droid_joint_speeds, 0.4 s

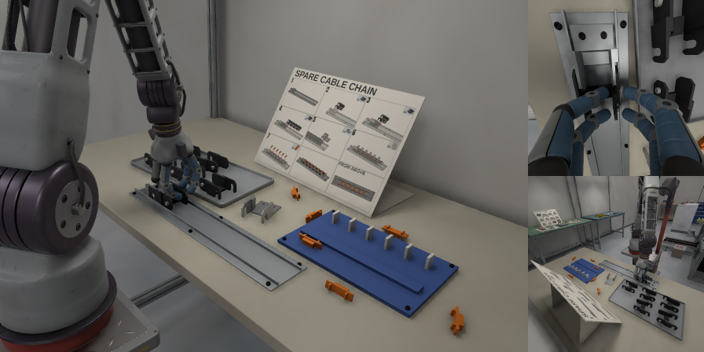R joints -33 21 132 -12 21 45, 660 213 877, 13 0 -99, 99 -3 13, 19, tips 18 -17 146, 18 18 147, -18 16 147, -18 -16 146. Torso joints 378. Base. Camera 154 -574 1341, 64 64 -42, 71 -70 3

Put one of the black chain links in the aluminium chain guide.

[0.00, -0.05, -0.01, 0.03, 0.06, -0.03, 0.85, 0.000, 0.003, 0.000, 0.000, -0.004, 0.002, 0.000, 0.000, 0.000, 0.000, 0.003, 0.002, 0.000, 0.000, 0.000, 0.000]
